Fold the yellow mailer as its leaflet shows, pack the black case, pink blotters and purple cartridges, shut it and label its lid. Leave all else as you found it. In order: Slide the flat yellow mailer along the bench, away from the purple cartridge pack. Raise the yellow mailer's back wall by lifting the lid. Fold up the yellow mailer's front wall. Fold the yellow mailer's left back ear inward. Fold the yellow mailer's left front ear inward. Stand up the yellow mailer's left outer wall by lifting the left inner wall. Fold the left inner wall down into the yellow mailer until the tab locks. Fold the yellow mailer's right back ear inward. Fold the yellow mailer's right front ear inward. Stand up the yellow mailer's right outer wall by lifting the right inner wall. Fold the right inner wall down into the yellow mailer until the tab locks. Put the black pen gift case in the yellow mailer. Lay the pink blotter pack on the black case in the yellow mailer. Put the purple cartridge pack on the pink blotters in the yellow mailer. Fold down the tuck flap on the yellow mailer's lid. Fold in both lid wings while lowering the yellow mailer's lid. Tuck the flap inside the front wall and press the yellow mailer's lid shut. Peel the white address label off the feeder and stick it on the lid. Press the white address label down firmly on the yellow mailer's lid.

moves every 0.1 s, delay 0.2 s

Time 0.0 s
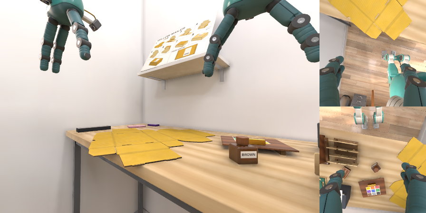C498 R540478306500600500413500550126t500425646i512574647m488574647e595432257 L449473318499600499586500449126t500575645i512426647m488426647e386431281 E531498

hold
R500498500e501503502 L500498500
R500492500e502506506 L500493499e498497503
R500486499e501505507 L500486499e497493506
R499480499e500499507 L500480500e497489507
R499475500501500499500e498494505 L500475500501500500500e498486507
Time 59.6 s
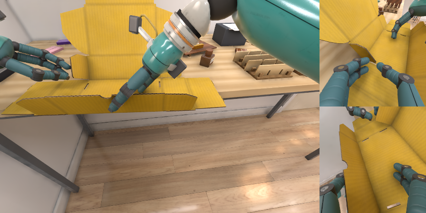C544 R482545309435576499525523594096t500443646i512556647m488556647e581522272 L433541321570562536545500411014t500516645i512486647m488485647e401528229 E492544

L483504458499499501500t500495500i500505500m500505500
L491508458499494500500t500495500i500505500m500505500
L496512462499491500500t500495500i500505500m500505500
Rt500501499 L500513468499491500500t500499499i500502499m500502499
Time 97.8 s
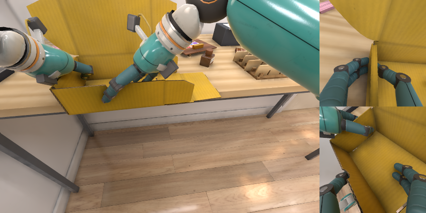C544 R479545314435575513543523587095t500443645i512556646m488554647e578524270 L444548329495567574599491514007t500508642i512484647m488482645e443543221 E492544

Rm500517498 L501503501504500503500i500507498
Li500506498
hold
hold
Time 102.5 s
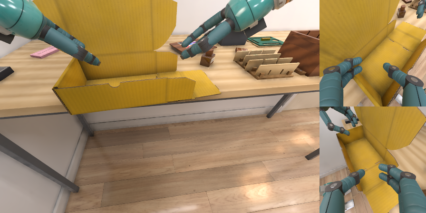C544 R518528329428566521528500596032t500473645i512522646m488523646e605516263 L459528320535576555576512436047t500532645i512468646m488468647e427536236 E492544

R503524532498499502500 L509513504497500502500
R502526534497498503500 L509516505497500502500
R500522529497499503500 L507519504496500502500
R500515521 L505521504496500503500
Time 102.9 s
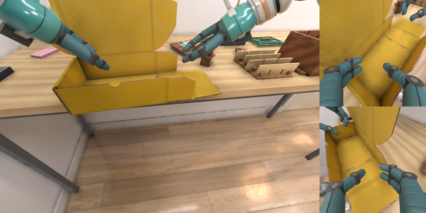C544 R519537342425564518526503597032t500475646i512524647m488524647e599517268 L464533322534579551574511434047t500532645i512468646m488468647e429535237 E492544

R500509510500500500500 L503523502496500503500
R500504503500500500500 L501524501495499503500
L500527500494499504500
L500527501494500504500
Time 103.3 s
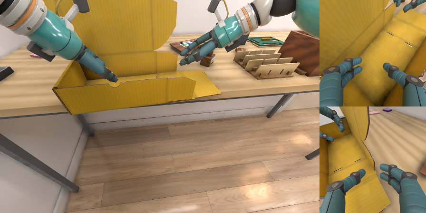C544 R519541347424563517525504597032t500475646i512524647m488524647e595516271 L465543323530583546574510433047t500532645i512468646m488468647e430536237 E492544

L500518500
L500507500
Lt500501501
hold
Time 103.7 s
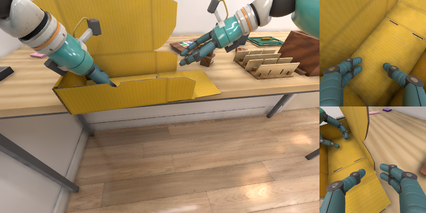C544 R519541347424563517526504597032t500475646i512524647m488524647e595516271 L465550323527587542574509433047t500532645i512468646m488468647e431536237 E492544

Lt500502501
hold
R500500499 Lt500503501
R501499499
hold
Lt500503501
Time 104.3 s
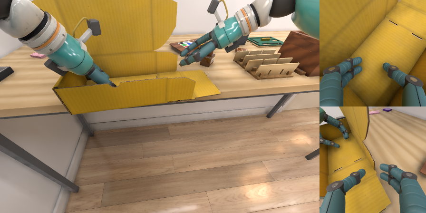C544 R519541347424563517526505597032t500475646i512524647m488524647e596516270 L465550323528587542574509433047t500532645i512468646m488468647e431536237 E492544

Lt500504501
hold
L500504500
L500507499t500504501
L500510499
L500512500t500505501
L500513500
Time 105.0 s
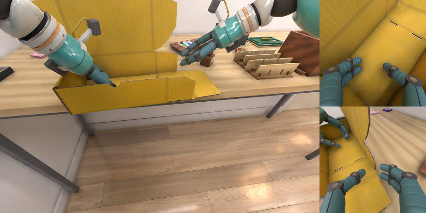C544 R520541347424563517526504597032t500475646i512524647m488524647e596516270 L465550323528586542574509433047t500532645i512468646m488468647e431536236 E492544

L500514500
L500515500t500506501
Lt500507502
hold
Lm500500501
Lt500508503
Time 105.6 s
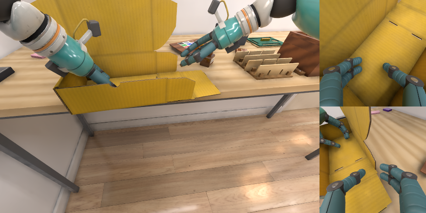C544 R520541347424563517526505597032t500475646i512524647m488524647e596517271 L465550323529586542574508433047t500531644i512468646m488468646e431536237 E492544

R497500506501499500500
R492501515504497501500
R487502515505497501500 Lt500509503
R482502507 Lm500501501
R480502499 Lt500510503
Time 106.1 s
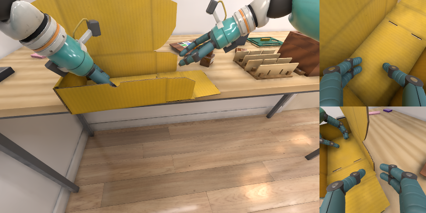C544 R517541351423562517523501597032t500475646i512524647m488524647e592516273 L465550323529586542573508433046t500531645i512468646m488468646e431536237 E492544

R480501496
R485501488 L500516500
R495500477 Lt500511502
R501501472 L500515500m500500501
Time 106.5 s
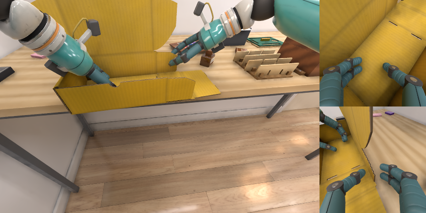C544 R509542349423561518523500597032t500475646i512524647m488524647e589518273 L465550323529586542573508433047t500532645i512468646m488468647e431536237 E492544

R500502475
R495503479 Lt500511502
R490503481i500498500m500498500
R486504483m500499500 Lt500511502m500499500
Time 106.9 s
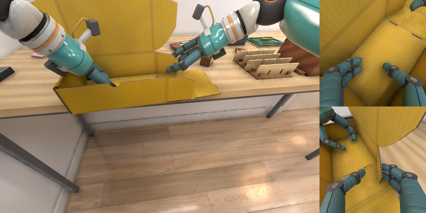C544 R509543338423561518523500597034t500475646i512526647m488525647e594522266 L465550323529586542573508433047t500532645i512468646m488469647e430536237 E492544

R482503486i500496499
R479502490 Lm500498500
R476501495i500495499
R475500500
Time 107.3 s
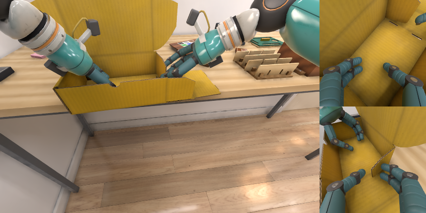C544 R502544331423562518523500597033t500475646i512526647m488524647e592525263 L465550323529586542573508433047t500532645i512468646m488469647e430536237 E492544

R476501505 Lm500498501
R479501509
R484502510
R497501509t500505500i500495500m500494500 Lm500497501
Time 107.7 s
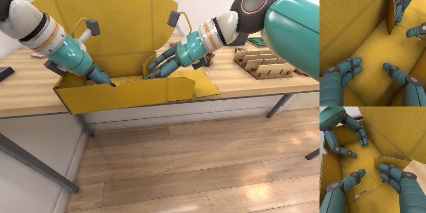C544 R492544331423561518522500597031t500475646i512522646m488524647e585525267 L465550323529586542573508433047t500532645i512468646m488469647e431536237 E492544

R518501505 Lt500510502
R537500501t500505500
R550499498t500505500i500496501m500494500
R551498497t500505500m500494500
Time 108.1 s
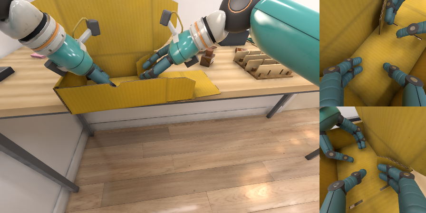C544 R495544333423561518523500597023t500479646i512517646m488519647e589524266 L465550323529586542573508433047t500532645i512468646m488469647e431536237 E492544

R547497495499498499500t500505500i500496500m500494500
R539497492499497498500t500505500i500494500m500494500 Lm500496500
R533497488499497498500t500505500m500494500 Lt500510501
R526499480499500498500t500505500i500495500m500494500
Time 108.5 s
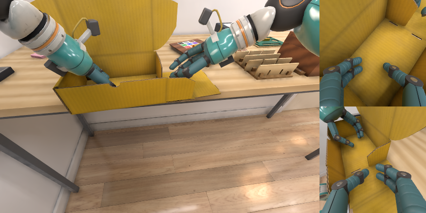C544 R515543331424562517521500598012t500484646i512514647m488513647e602521260 L465550323529586542573508433047t500532645i512468646m488469647e430536237 E492544

R520500471500505499500t500505500i500494500m500494500
R514503465500509499500t500505500i500494500m500495500 Lt500509502
R511504465500510500500t500505500 L500515499t500506502m500498501
R499504470500507500500t500504498i500497498m500496498 Lt500499501i500503500m500502501
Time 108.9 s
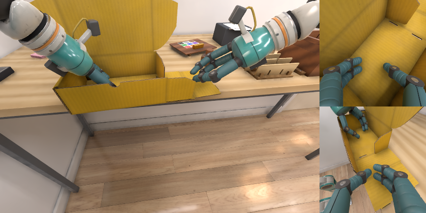C544 R526542320426564519525500597000t500490646i512507647m488507647e612521247 L465550323529586542573508433048t500532644i512468646m488468646e431536237 E492544

R481505478t500511495i500491496m500491496 L500516499t500496500i500505499m500504500
R472505493499498500500t500516491i500487493m500486493
R477504511499492500500t500519489i500484492m500485492 Li500502500
R484502524499487500500t500512494i500490496m500491495 Lt500499501i500499500m500504500
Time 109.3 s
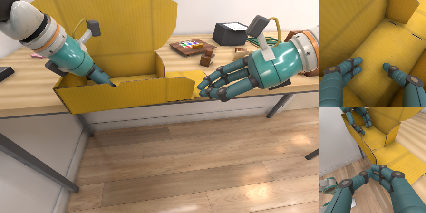C544 R522544308427564525532500595000t500495644i512503646m488503646e611525240 L465550323529586543574509433045t500531644i512471646m488467646e431536236 E492544

R487500530500483500500t500505498i500496499m500496498 Lt500500501
R488499528500483500500t500499500i500501500m500501500 Lt500501501i500498500m500503500
R488499522500486501500t500499500i500501500m500501500
R487500515500489500500
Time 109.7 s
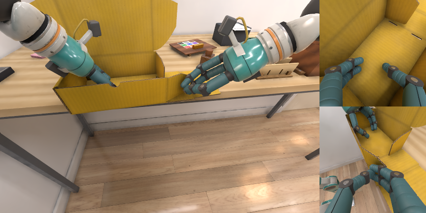C544 R516544317424564510513500599000t500496644i512502646m488502646e605521256 L465550323528586543574509433045t500530644i512471646m488466646e431536236 E492544

R485500511500490500500
R479500508499488500500m500499500
R473501505499485500500 Lt500500501
R471501501500483500500 Lm500504500
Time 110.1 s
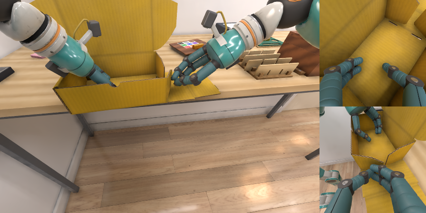C544 R510543323423564497495500600000t500494644i512502646m488503646e597519267 L465550323529586543574509433045t500530644i512470646m488466646e431536236 E492544

R474501497500483500500
R482501496500487500500
R492501498m500498500
R498501500
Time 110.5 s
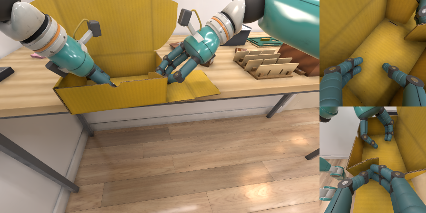C544 R499543321426564478472500596000t500494644i512503646m488503646e586516276 L465550323529586542574509433045t500531644i512470646m488466646e431536236 E492544

R500501501500500499500
Rt500503498i500498499m500496498
Rt500503499
Ri500497499
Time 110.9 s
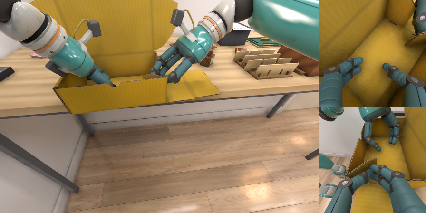C544 R498543321427564476469500595000t500494644i512503646m488502647e585516276 L465550323529586543574509433045t500530644i512470646m488466646e431536236 E492544

Rt500504499
R499503502
hold
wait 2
Rt500501500i500499500m500498500
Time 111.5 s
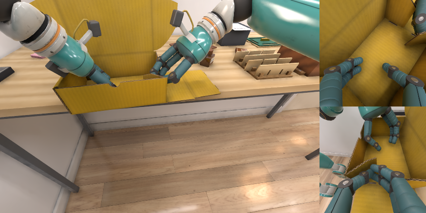C544 R498544321427564476469500595000t500495644i512503646m488502646e585516276 L465550323529586543574509433045t500530644i512470646m488466646e431536236 E492544

hold
R496501499500496500500m500498499
R492501496500492500500m500498499
R491501494499492500500t500502499m500499499
R493501494499494500500t500503499i500498499
R496502496500496500500
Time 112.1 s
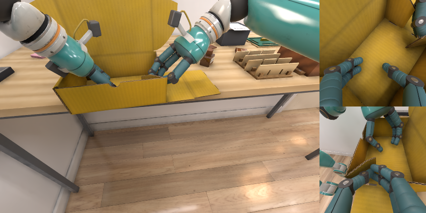C544 R496544320429564471462500593000t500495645i512503646m488502647e582515278 L465550323529586542574509433045t500530644i512470646m488466646e431536236 E492544

Rt500503498i500497498m500497498
hold
Rt500504498i500496498m500496498
Rt500508496i500493497m500493496
